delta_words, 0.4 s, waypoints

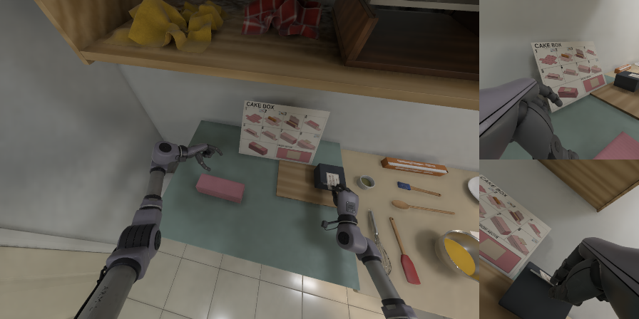R 438 693 283, 17 62 77, 13 -79 60, 3, tips 15 36 126, 21 53 127, 5 55 126, -11 40 66, -27 38 60. L -121 637 402, 59 79 -20, -51 16 -85, 52, tips 15 -1 124, 25 -92 125, 5 -44 74, -11 -40 66, -27 -37 60. Base. Head 0 57. Camera 787, 0 84 54, 100 0 0

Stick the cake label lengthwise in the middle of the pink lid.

R up 5 away 2 tipaway 0 close 3t501511496i500495498m500496497r500500496l500500497 L right 0 close 1t500500500i500500500m500500500r500500500l500500500 B500501500 E500500
